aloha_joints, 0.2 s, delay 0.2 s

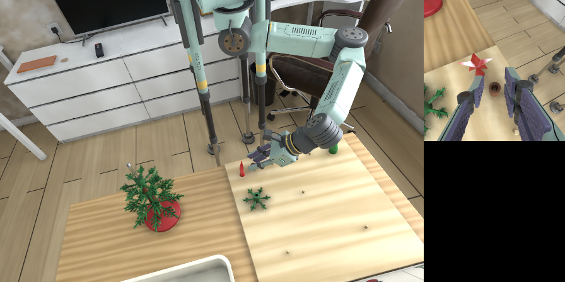R joints -65 84 96 111 53 76 81, 597 -76 51, -35 -61 -71, -87 50 0, 30. Torso joints 610. Camera 1044 -230 718, -66 5 -75, 25 96 -15
[-1.133, 1.468, 1.668, 1.931, 0.928, 1.333, 1.405, 0.25, 0.610]

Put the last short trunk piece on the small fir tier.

[-1.133, 1.456, 1.685, 1.927, 0.944, 1.324, 1.414, 0.25, 0.610]
